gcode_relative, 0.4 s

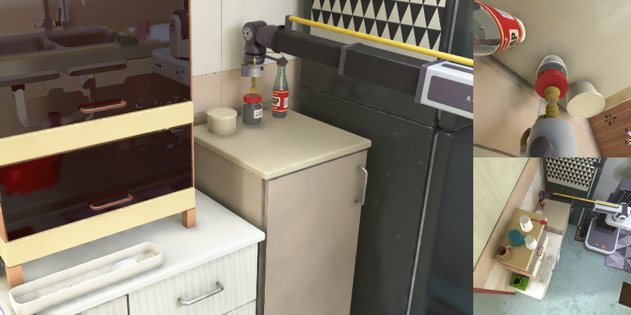R 159 -928 109, 0 -3 -100, 52 85 -2, 40. Camera 1282 461 622, -56 -73 -39, -80 60 1

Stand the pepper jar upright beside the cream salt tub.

G91 G1 X0.1 Y31.4 Z44.0 A-13.7 B-1.7 C0.2 S40.0
